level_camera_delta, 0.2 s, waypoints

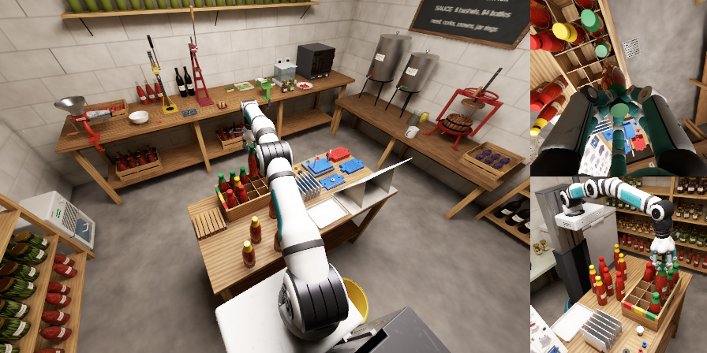R -72 661 867, -1 99 13, 70 -9 71, 21, tips 0 -18 146, 17 -5 146, 10 15 146, -11 15 146, -18 -5 147. Base. Camera 1010, 0 72 70, 100 0 0

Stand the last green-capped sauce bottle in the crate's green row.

R500533500500500500485t500526483i468510474m478471474r520471474l535509474
